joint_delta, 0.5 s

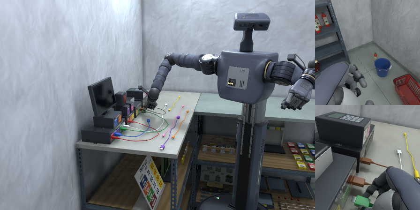R joints 63 95 -102 113 -131 93 12, 244 -629 39, 20 -45 -87, -89 -46 4, 7, tips 15 30 124, 16 59 126, 7 45 62, -10 42 56, -22 42 51. L joints 120 107 -96 133 -91 68 -121, 400 359 309, 17 -47 -86, -94 -34 0, 15, tips 17 -26 106, 17 -68 108, 7 -44 74, -10 -40 66, -21 -39 60. Torso joints 767. Base. Camera 1485 765 636, -67 -68 -29, -71 70 0

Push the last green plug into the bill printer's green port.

R500503503488502487489493t501516495i502484494m500500500r500500500l500500500 Lt500500500i500500500m500500500r500500500l500500500
